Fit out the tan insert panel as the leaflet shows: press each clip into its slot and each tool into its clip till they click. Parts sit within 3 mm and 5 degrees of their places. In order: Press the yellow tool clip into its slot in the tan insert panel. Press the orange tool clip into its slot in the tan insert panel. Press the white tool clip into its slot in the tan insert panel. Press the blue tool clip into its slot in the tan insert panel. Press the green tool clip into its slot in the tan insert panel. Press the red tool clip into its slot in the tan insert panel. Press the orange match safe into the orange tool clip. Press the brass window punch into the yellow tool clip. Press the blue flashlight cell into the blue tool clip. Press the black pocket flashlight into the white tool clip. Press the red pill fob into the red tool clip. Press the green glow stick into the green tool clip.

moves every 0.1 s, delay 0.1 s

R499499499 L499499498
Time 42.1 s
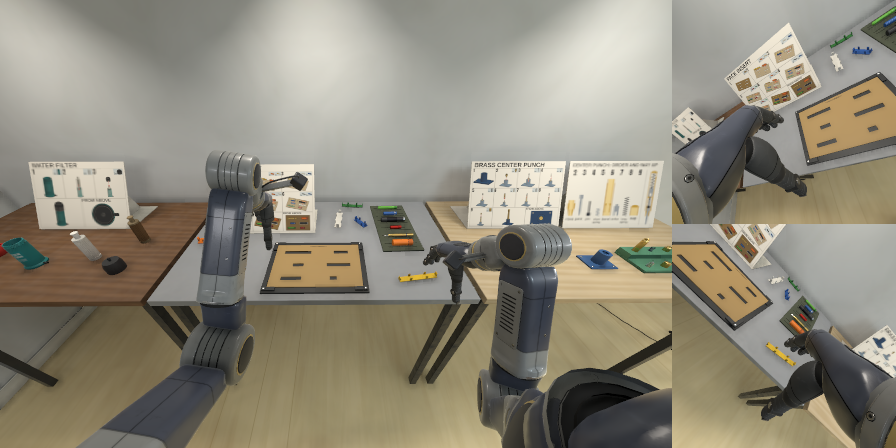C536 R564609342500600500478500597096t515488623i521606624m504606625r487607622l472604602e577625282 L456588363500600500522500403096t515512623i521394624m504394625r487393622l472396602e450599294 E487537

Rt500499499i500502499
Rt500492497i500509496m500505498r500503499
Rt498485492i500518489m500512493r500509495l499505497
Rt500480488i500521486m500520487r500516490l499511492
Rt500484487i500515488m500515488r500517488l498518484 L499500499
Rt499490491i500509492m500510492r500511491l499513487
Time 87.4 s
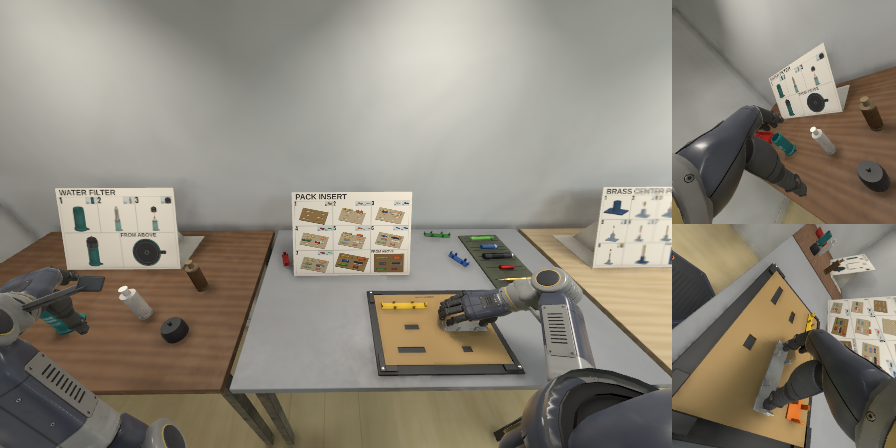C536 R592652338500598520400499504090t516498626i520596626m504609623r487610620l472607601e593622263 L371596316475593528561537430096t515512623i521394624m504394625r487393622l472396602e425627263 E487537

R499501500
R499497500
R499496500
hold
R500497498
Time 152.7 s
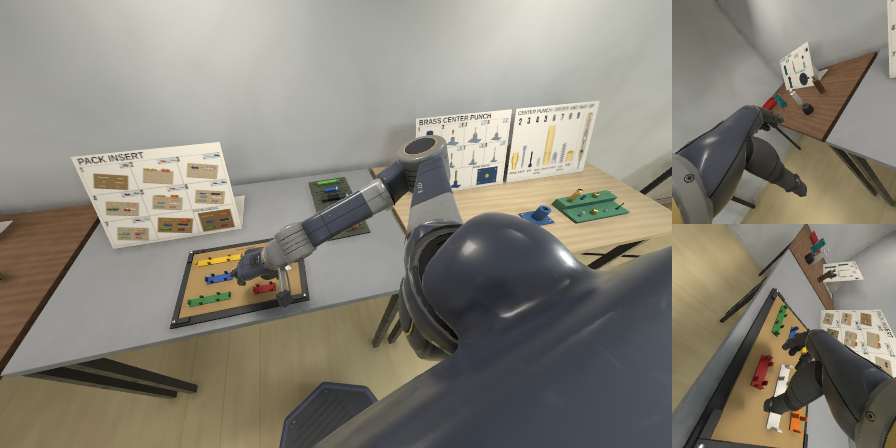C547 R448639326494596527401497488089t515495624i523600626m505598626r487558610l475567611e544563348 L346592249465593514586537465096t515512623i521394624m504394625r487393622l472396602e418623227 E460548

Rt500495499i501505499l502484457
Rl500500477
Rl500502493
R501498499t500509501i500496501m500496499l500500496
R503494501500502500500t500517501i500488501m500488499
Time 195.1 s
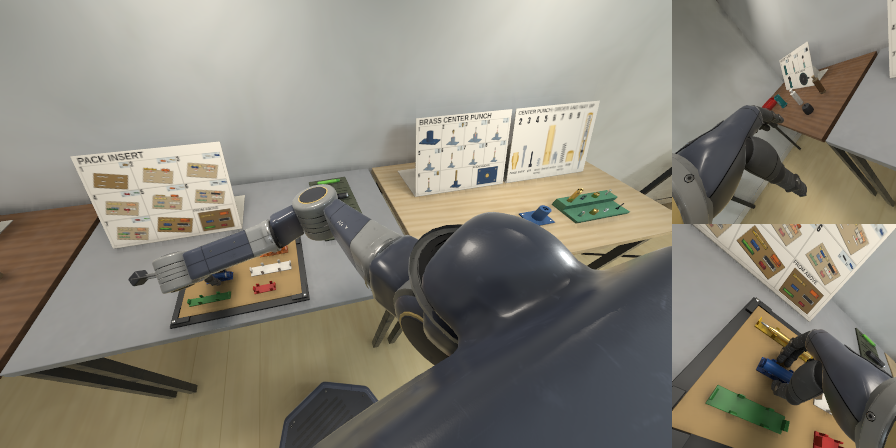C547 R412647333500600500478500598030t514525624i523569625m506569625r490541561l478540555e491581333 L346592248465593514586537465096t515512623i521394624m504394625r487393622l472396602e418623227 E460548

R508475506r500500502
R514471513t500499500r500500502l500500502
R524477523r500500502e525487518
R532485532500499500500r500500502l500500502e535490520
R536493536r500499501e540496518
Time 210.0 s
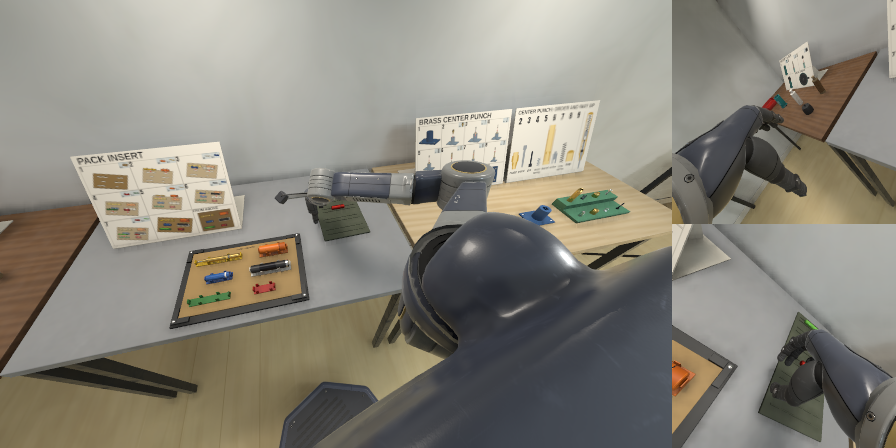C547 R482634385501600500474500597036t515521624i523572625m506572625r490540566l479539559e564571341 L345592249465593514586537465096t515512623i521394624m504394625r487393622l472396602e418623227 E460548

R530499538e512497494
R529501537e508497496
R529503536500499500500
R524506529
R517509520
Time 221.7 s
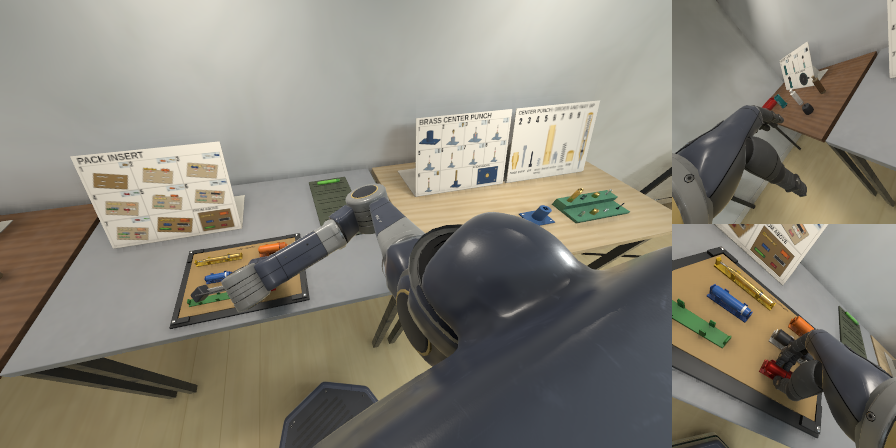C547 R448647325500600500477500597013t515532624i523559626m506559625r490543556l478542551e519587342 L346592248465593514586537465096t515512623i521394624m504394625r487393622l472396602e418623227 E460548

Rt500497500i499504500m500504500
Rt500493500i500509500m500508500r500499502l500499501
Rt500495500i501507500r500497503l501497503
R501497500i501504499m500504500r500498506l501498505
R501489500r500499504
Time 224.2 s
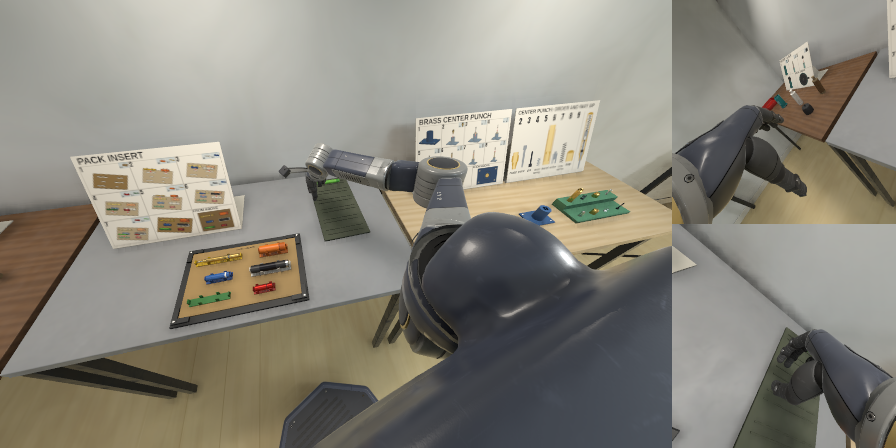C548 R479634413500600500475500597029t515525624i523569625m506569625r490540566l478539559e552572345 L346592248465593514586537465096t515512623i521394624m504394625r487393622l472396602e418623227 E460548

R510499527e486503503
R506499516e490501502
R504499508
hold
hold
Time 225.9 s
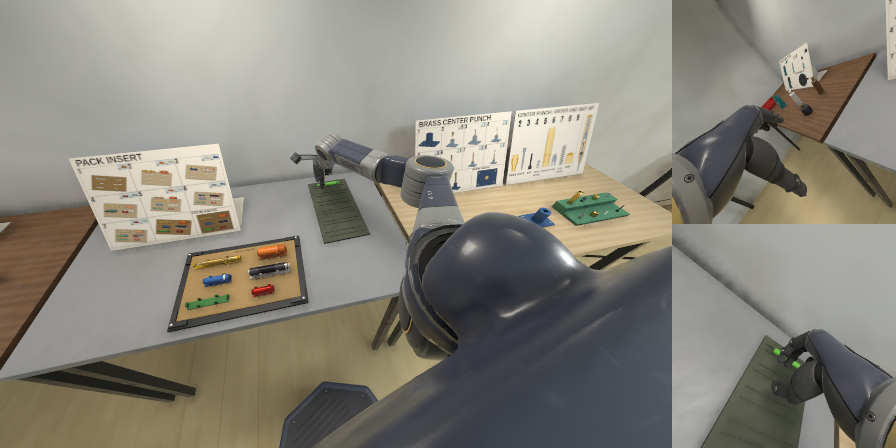C547 R484633429500600501475499597029t515525624i523569625m506569625r490540566l478539559e547572348 L346592249466593514586537466096t515512623i521394624m504394625r487393622l472396602e418623228 E460548

B527464499
B523470499
B514481499
R499492491501499500500
hold
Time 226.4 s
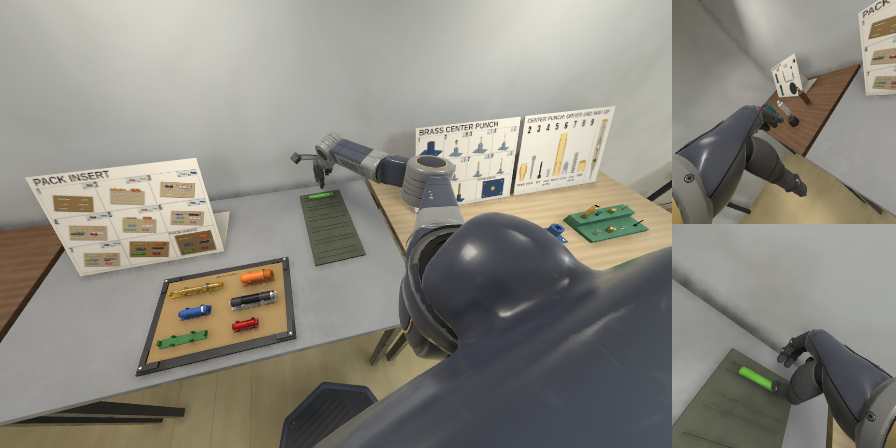C548 R483635426500600500474500597029t515525624i523569625m506569625r490540566l478539559e546571343 L345591247465593513586537465096t515512623i521394624m504394625r487393622l472396602e417622223 E460548

hold
hold
hold
hold
hold
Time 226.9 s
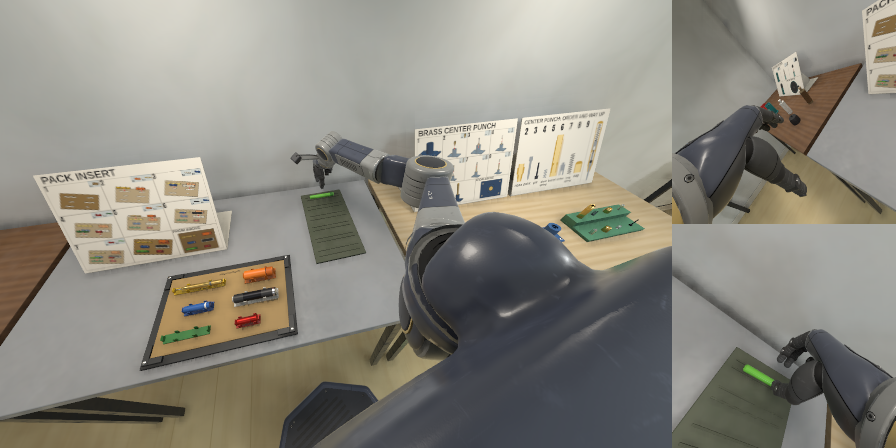C548 R484634427500600500474500597029t515525624i523569625m506569625r490540566l478539559e547572346 L345592249465593513586537465096t515512623i521394624m504394625r487393622l472396602e418622227 E460548

hold
hold
hold
R501509499
R502519498
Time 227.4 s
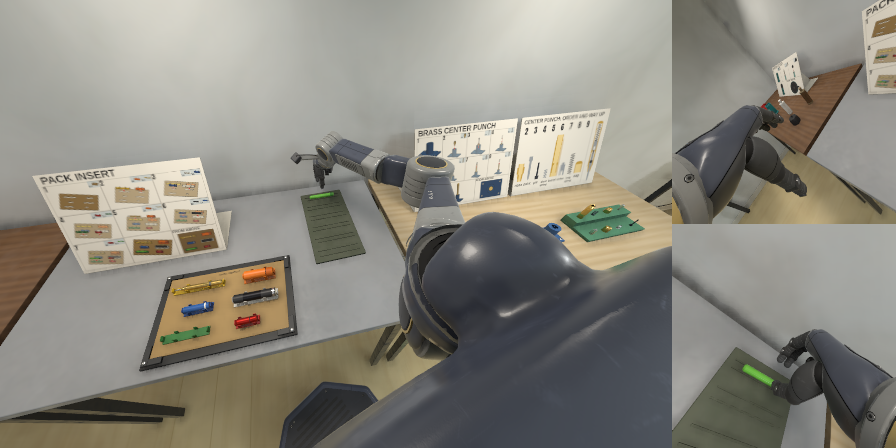C547 R484634427500600500474500597029t515525624i523569625m506569625r490540566l478539559e547572347 L346592248465593514586537465096t515512623i521394624m504394625r487393622l472396602e418623227 E460548

R502524498
R501524498500501500500
R500522498
R500517498
R500510499
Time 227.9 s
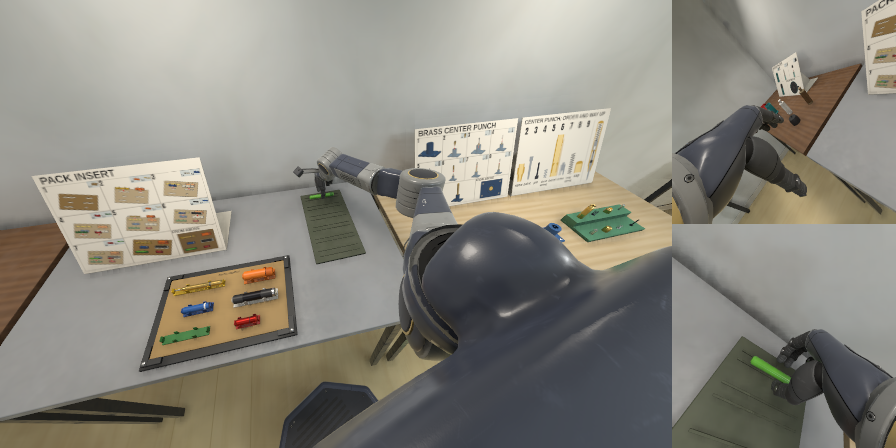C548 R484647427500600500475500597029t515525624i523569625m506569625r490540566l478539559e545578345 L346592248465593514586537465096t515512623i521394624m504394625r487393622l472396602e418622227 E460548

R501505499
hold
hold
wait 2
Rt500505500i501496500m500495500
hold
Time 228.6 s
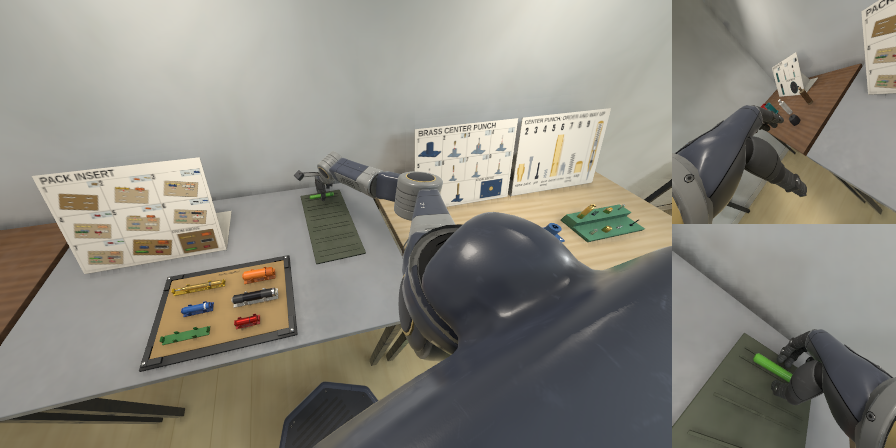C548 R484650427500600500475500597029t515525624i523569625m506568625r490540566l478539559e544580345 L346592248465593514586537465096t515512623i521394624m504394625r487393622l472396602e418622227 E460548

Ri500496500m500495500
Rt500504500i500495500m500495500
Ri500495500m500495500
Rt500504500i500495500m500494500
Rt500504500i500495500m500499499
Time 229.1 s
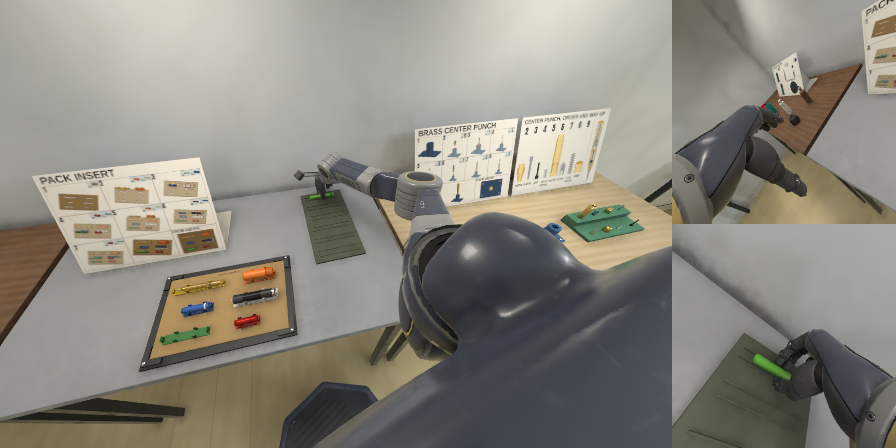C548 R484649427500600500475500597014t515532624i524561625m506561626r490540566l478539559e544580345 L346592248465593514586537465096t515512623i521394624m504394625r487393622l472396602e418622227 E460548

R500500498t500499500i500495500m500500499
Rt501504499i499498499m500496498
Rt501509497i499497498m500494498r500500498l501500499
Rt501511497i499496498m500493498r500500497l501500498
Rt501511497i499495498l500500497
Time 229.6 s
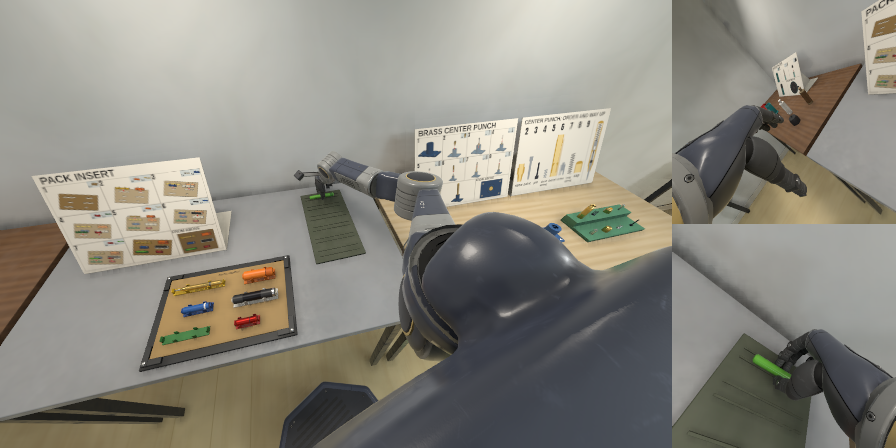C548 R484649427500600500475500597011t515533624i524559625m507559625r490540565l479539559e544580345 L346592248465593514586537465096t515512623i521394624m504394625r487393622l472396602e418622227 E460548

Rt501511497i499494498m499493498r500500497
Rt501512496i499493498m499492497l500500498
Rt501513496r500501498l500501498
R500496498
R501487498t501515495i498492497m499490496r500501498l500501498e502491502
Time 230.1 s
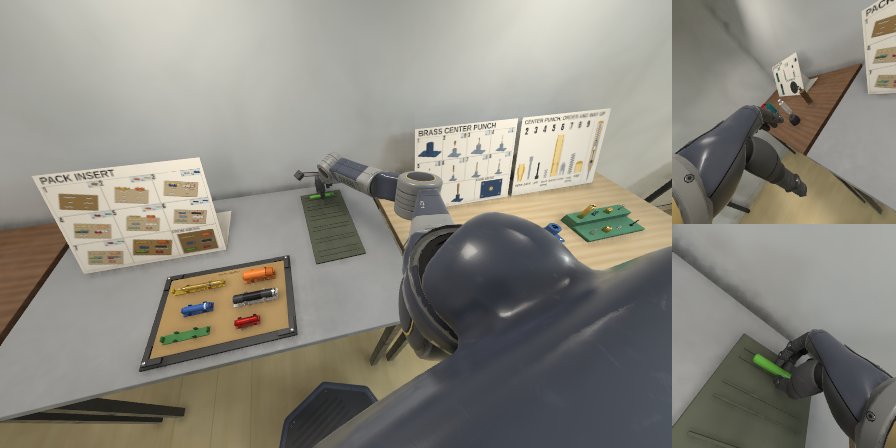C548 R484649427500600500475500597010t515534624i524559625m506559625r490541561l478540555e544580345 L346592248465593514586537465096t515512623i521394624m504394625r487393622l472396602e418622227 E460548

R499476495e505487503
R495467490t502518494i498491497m499490496r500501498e508484502
R488469479e508484502
R482477467t502520493i499490497m500489496r500501498l500500499e508487501
R476487459t502521492m500489495e503493501
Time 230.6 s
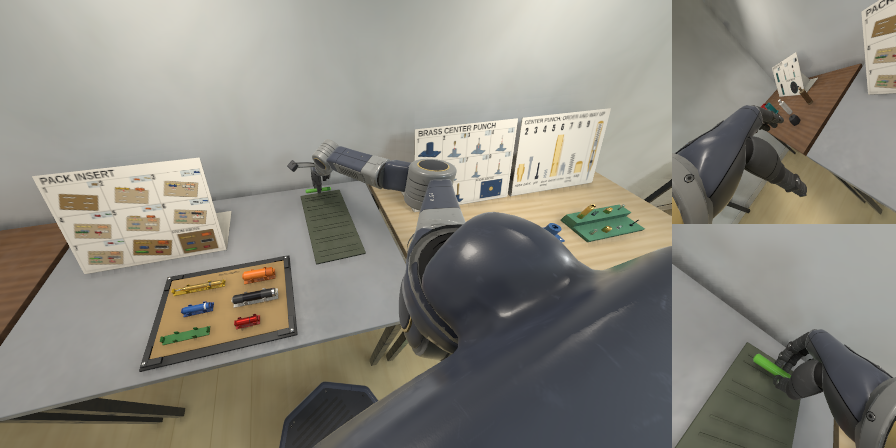C548 R480636420500600500475500597009t515534624i523558625m505558625r490542559l478541553e549573346 L346592248465593514586537465096t515512623i521394624m504394625r487393622l472396602e418623227 E460548

R474495457t502522491i498490496e499496501
R474498456t502523491i498489496m499488494l501501499
R474499455t503524490m499487493r500501499
R474499455e487500503
R475499456
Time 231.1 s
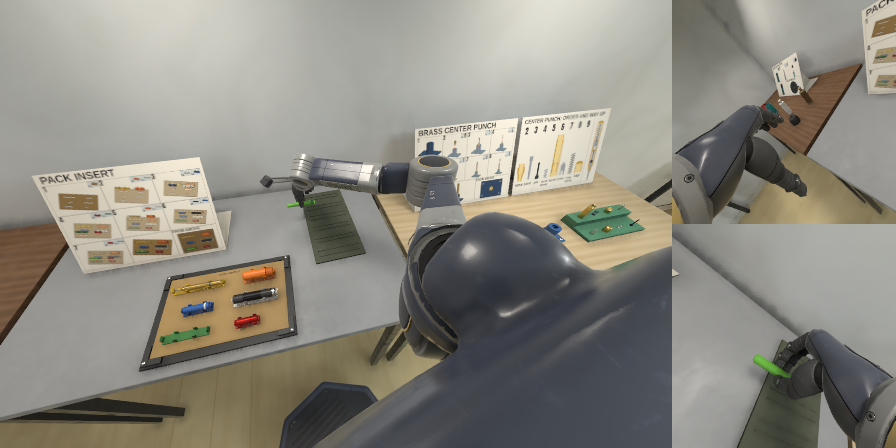C548 R466634396500600501475499597009t515534624i524558625m506558625r490543557l479542552e549571346 L346591248465593514586537465096t515512623i521394624m504394625r487393622l472396602e418622227 E460548

R475499456
R474500455e477503503
R474500456e474501503
R475500456499501500500e471503502
R475500456e469503501
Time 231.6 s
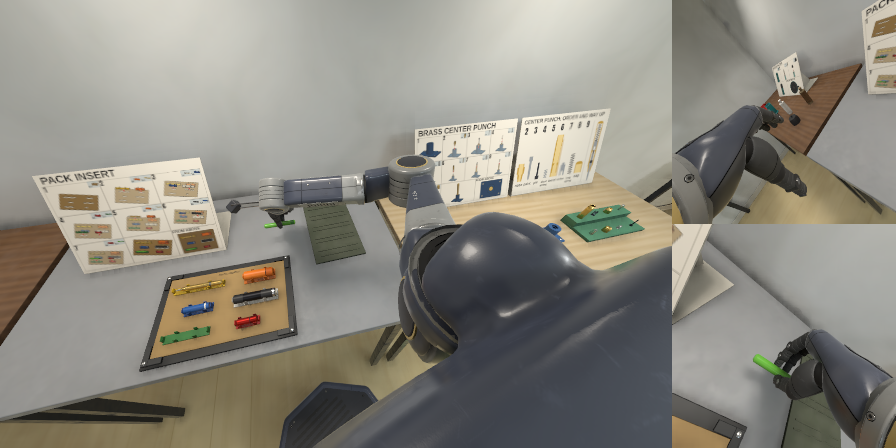C547 R452634372500600500475499597009t515534624i524558625m506557625r490543557l479542552e539572348 L346592248465593514586537465096t515512623i521394624m504394625r487393622l472396602e418623227 E460548

R474499456
R474499456
R475500456e463505495
R475500456e461503493
R475500456e460504490
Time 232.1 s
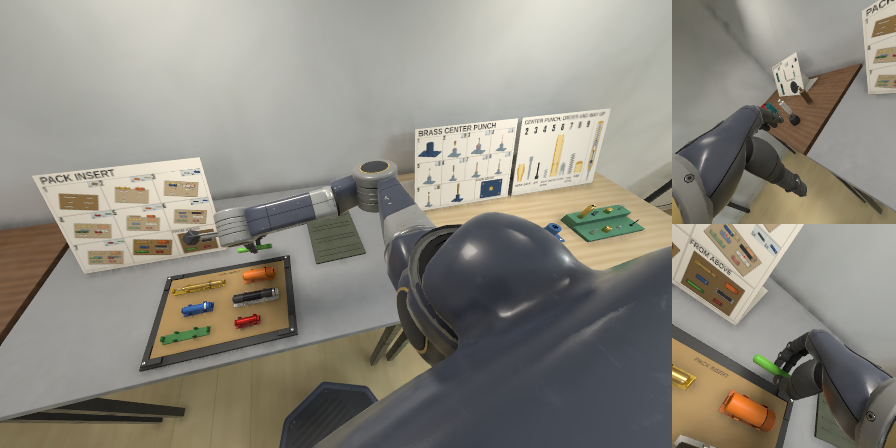C547 R437634347500600500476500597009t515534624i524558625m506557625r490543557l479542552e521575347 L346592248465593514586537465096t515512623i521394624m504394625r487393622l472396602e418622227 E460548

R475499456e459504487
R475499456e459504484
R475500456e459503481
R475499456500500500500e460503478
R475499457t501524490i497488495r499500499l500500499e461503475
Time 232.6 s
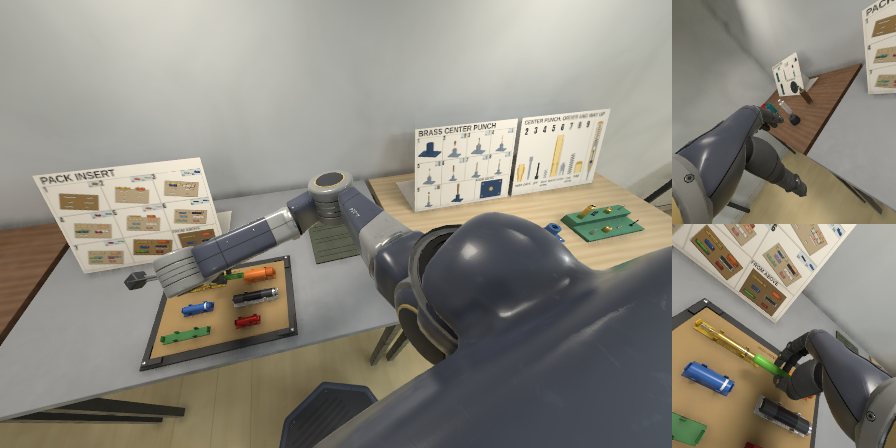C547 R423634323500600500476500597009t515534624i524558625m506557625r490543557l479542552e499577339 L346592248465593514586537465096t515512623i521394624m504394625r487393622l472396602e418623227 E460548

R475500457e462502472
R475501456500500500500e464502469
R476503456e466502466
R480507462e472503468
R486512473e481504475
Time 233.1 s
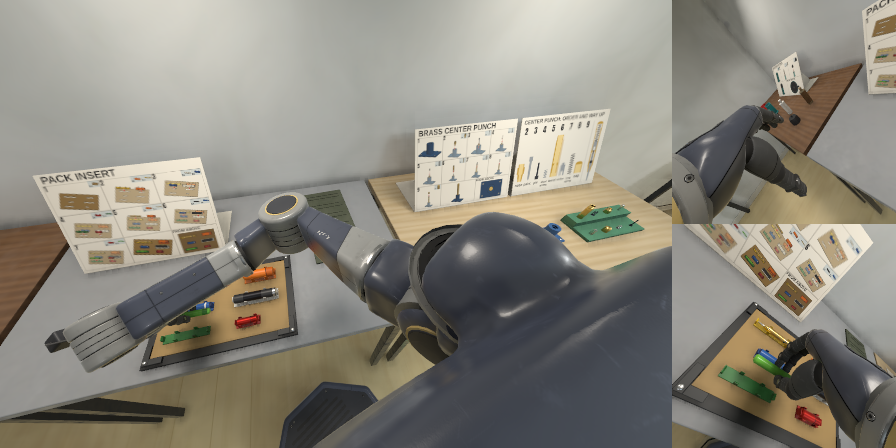C547 R409635299500600500476500597009t515534624i523558625m506557625r490543556l478542551e478578322 L346592249465593514586537466096t515512623i521394624m504394625r487393622l472396602e418622227 E460548

R492513485e490506484
R498510495
R501505499
hold
R501500500
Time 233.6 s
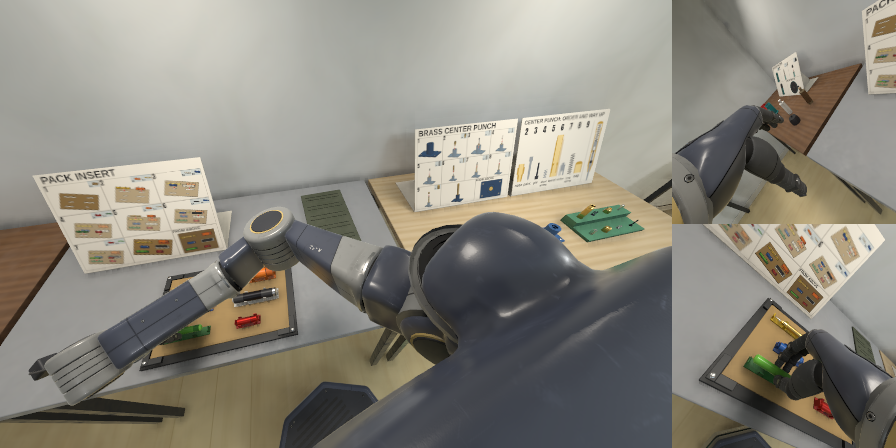C547 R405641293500600500476500597009t515534624i523558625m506557625r490543556l478542551e473580315 L346592249465593514586537465096t515512623i521394624m504394625r487393622l472396602e418622227 E460548

hold
R501499500500501500500
hold
hold
R502499500
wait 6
R502500501
hold
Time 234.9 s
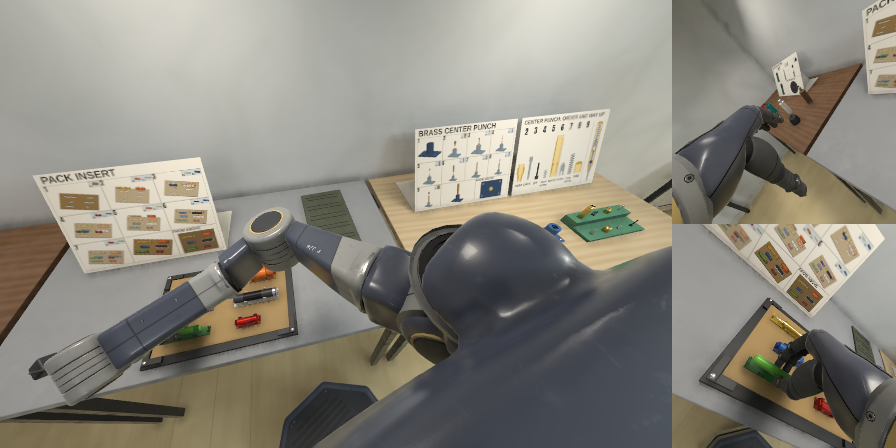C547 R405641293500600500477500597009t515534624i523558625m506557625r490543556l478542551e473580315 L346592249465593514586537465096t515512623i521394624m504394625r487393622l472396602e418623227 E460548

R502499501
hold
hold
R502502501500499500500
R502504501500498500500
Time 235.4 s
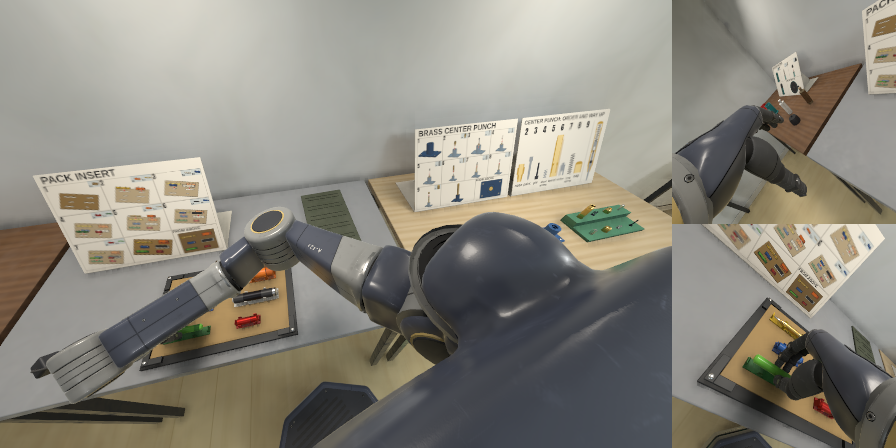C547 R405641293500600500477500597009t515534624i523558625m506557625r490543556l478542551e473580315 L346592249465593514586537465096t515512623i521394624m504394625r487393622l472396602e418623227 E460548

R502505501
R502504501
R502504501
R501505500
R501506500
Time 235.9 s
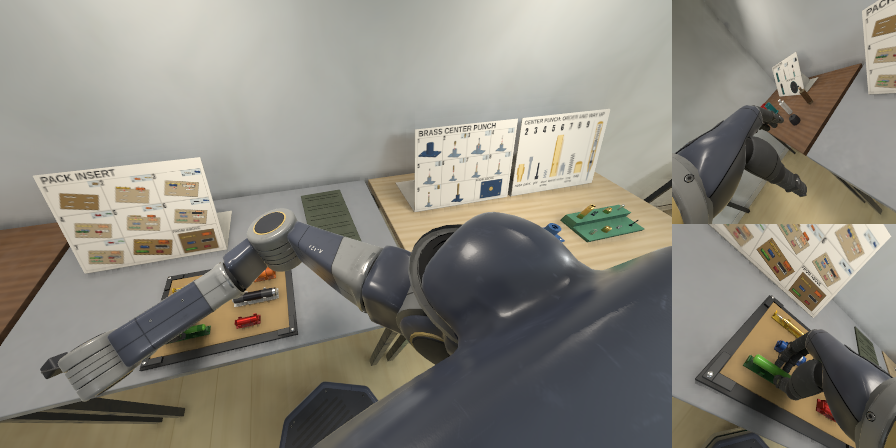C547 R406644294500600500475500597009t515534624i523558625m506557625r490543556l478542551e474582315 L346592249465593514586537465096t515512623i521394624m504394625r487393622l472396602e418623227 E460548

R502506499
R502505499
R502505500
R502505500
R502506500
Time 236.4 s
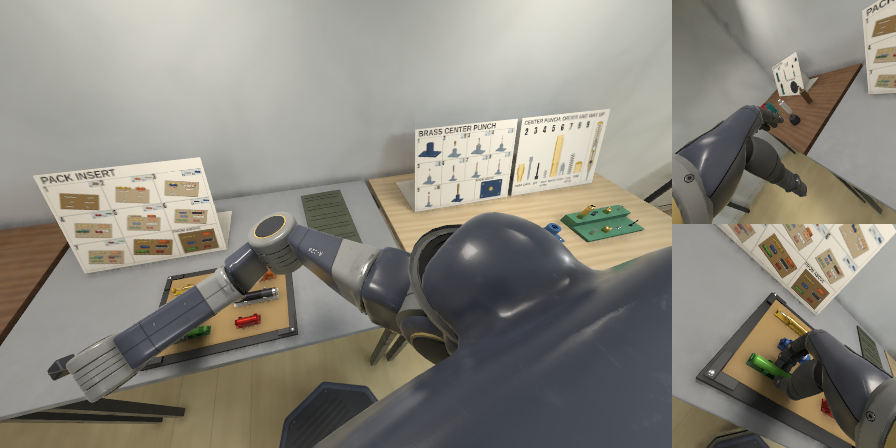C547 R406647294500600500475500597009t515534624i523557625m506557625r490543556l478542551e474583315 L346592249465593514586537465096t515512623i521394624m504394625r487393622l472396602e418623227 E460548

R502504500t501524491i498490496m500487493
R502505500
hold
hold
R502501500
R502497500
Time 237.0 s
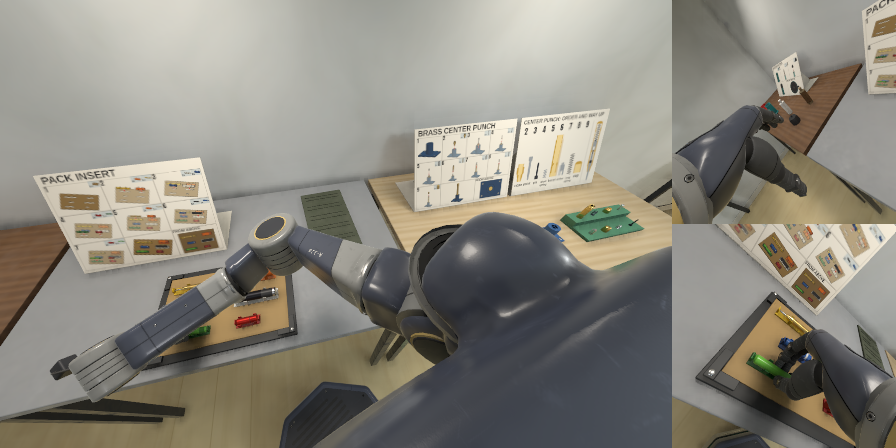C547 R405647294500600500475500597009t514533624i523557625m507557624r490543556l478542551e474584315 L345592249465593514586537465096t515512623i521394624m504394625r487393622l472396602e418623227 E460548

R502497500
R502497500
hold
hold
hold
hold
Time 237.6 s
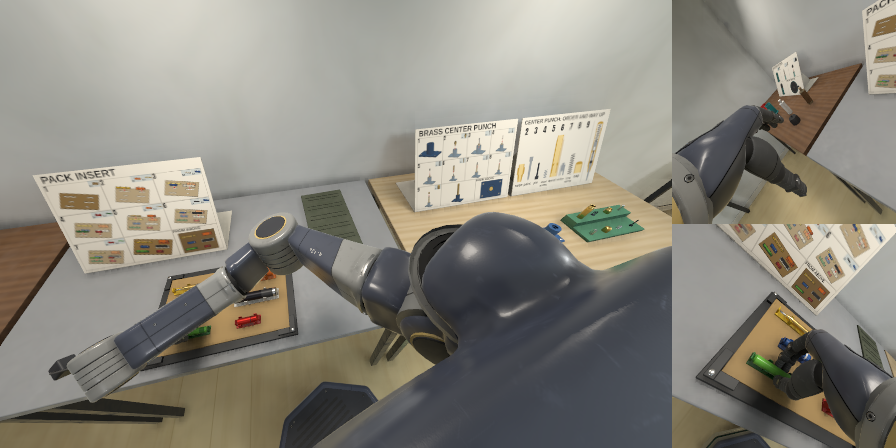C547 R406647294500600500475500597009t515533624i523557625m507557625r490543556l478542551e474584315 L346592249465593514586537465096t515512623i521394624m504394625r487393622l472396602e419622227 E460548

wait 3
R502499500t500513496i499495498m499494497
R502501500t499500500i500499500m500499500e499497500
Rt500499500i500501500m500501500
Rt500498500i500503500m500503500
R501498500t500497500i500504500m500504500
R501493500t500494500i500508500m500509500r500499502l500499501
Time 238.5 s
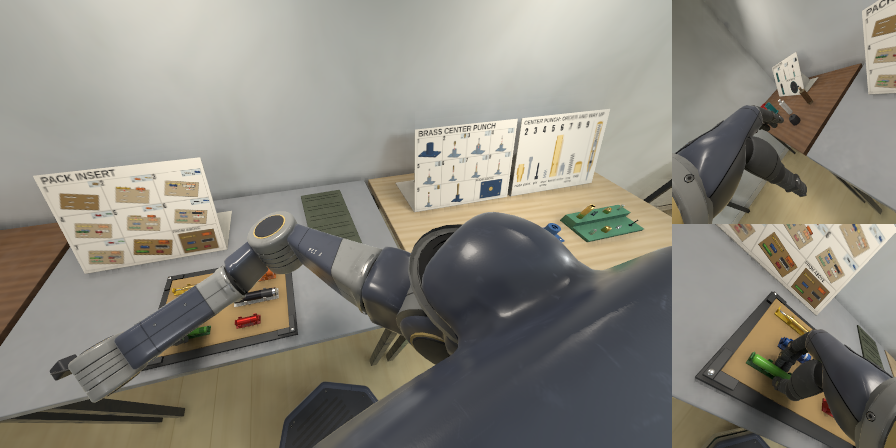C547 R406647294500600500475500597014t515531625i523560625m507559625r490543556l478542551e474583315 L346592249465593514586537465096t515512623i521394624m504394625r487393622l472396602e418623227 E460548

R501486500i500506500r500500504l501497503
R502479500t500497500i500504500m499505500r500499504l501498505
R502470499r500498506l500499503
R501462499t500501500i500501500r500498505l500500502e498483505
R502459496r500499504l500500502e496479503
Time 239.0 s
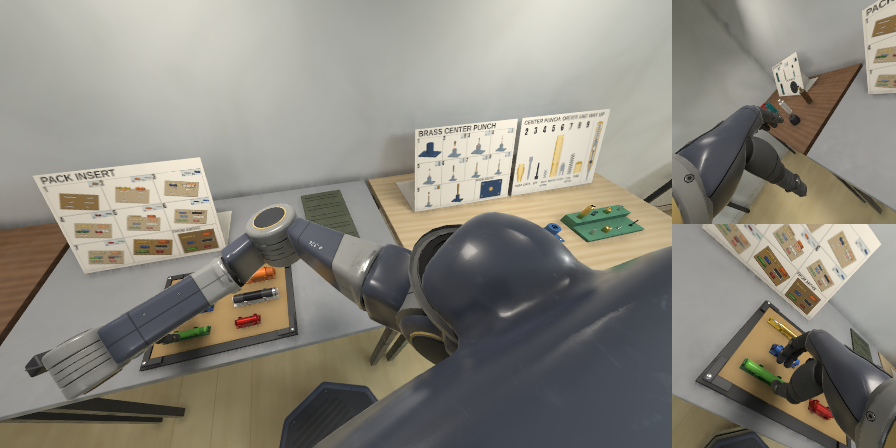C547 R406636294500600500475500597027t515525625i523567625m506567625r490541562l478539555e474579316 L346592249465593514586537465096t515512623i521394624m504394625r487393622l472396602e418623227 E460548

R503461491e495480500
R504471487r500500502l501500502
R505482485
R504491488l501500502
R503497492
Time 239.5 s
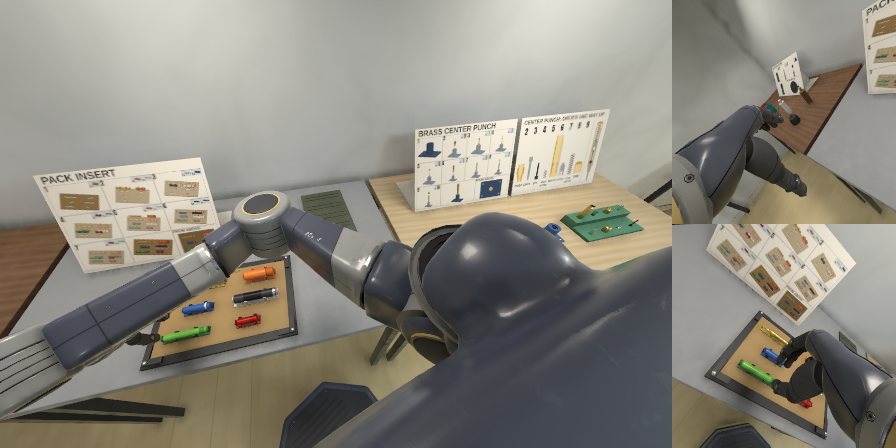C547 R407620288500600500475500597026t515526625i523567625m506567625r490540566l479539558e471571316 L346592249465593514586537465096t515512623i521394624m504394625r487393622l472396602e419623227 E460548

hold
R502500499l500500501
hold
hold
hold
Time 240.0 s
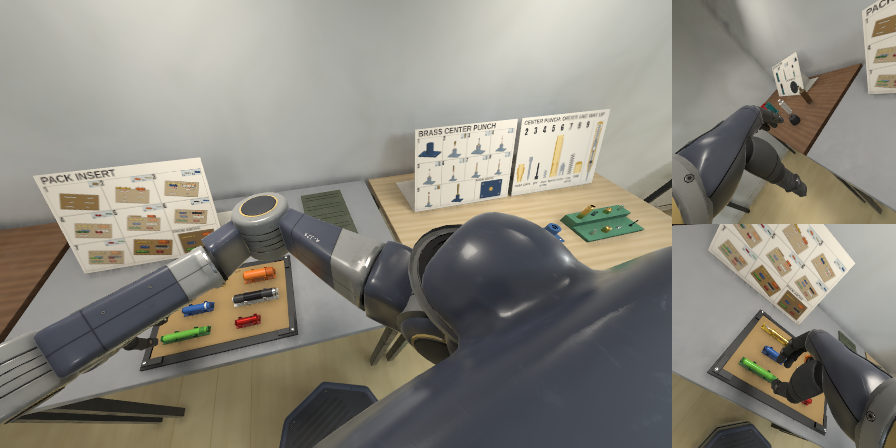C547 R407620287500600500475500597026t515526625i523567625m506567625r490540566l479539560e470571314 L346592249465593514586537465096t515512623i521394624m504394625r487393622l472396602e419623227 E460548

hold
hold
hold
hold
hold
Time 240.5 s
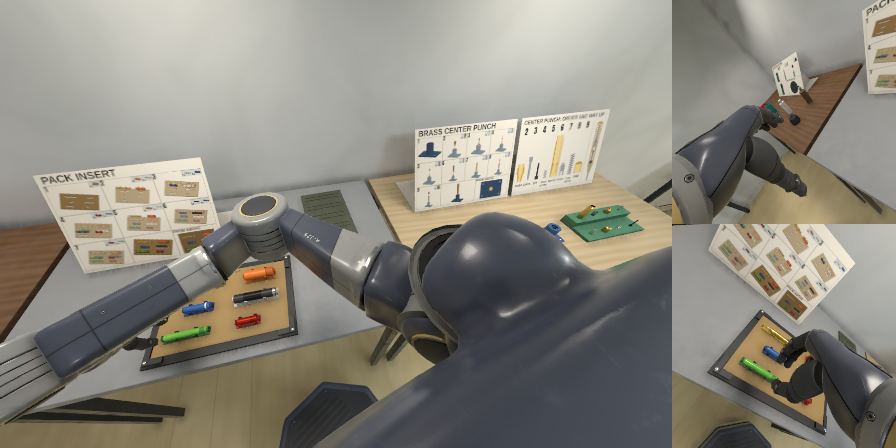C547 R407620287500600500475500597026t515526625i523567625m506567625r490540566l479539560e470571315 L346592249465593514586537465096t515512623i521394624m504394625r487393622l472396602e419623227 E460548

done
